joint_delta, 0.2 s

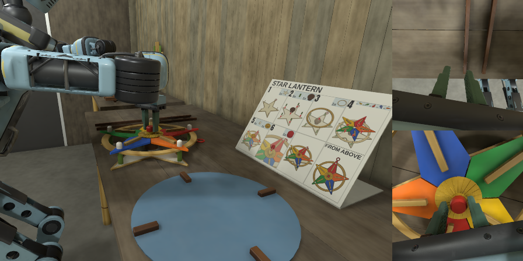R joints 115 26 -87 102 86 -92 -134, 486 -83 85, 0 0 -100, -50 87 0, 37. L joints 129 74 -90 127 -83 96 -139, 397 337 157, -1 0 -100, -20 -98 0, 28. Torso joints 366. Base. Camera 265 -899 338, 43 85 -30, 90 -44 3

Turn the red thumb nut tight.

R500500500500499499240484 B500500500
